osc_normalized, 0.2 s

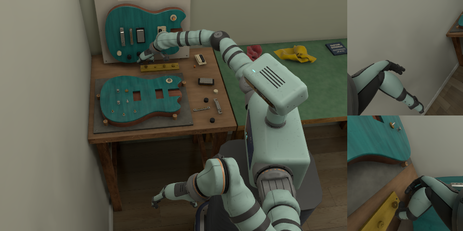R 550 -620 45, 5 -30 -95, 97 24 -2, 14, tips 14 21 91, 14 58 92, 5 36 62. L 347 342 415, 0 0 -100, -100 0 0, 81, tips 13 10 103, 18 -89 104, 3 -90 105. Base. Camera 345 726 1223, 2 -65 -76, -100 -6 2

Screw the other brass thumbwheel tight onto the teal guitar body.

[0.007, -0.051, -0.087, 0.000, 0.012, 0.001, 0.66, 0.000, 0.000, 0.000, 0.000, 0.000, 0.000, 0.000, 0.000, 0.000, 0.000, 0.000, 0.000, 0.000, 0.000, 0.000, -1.00, 0.000, 0.000, 0.000, 0.000, 0.000, 0.000, 0.000, 0.000, 0.000, 0.000, 0.000, 0.000]
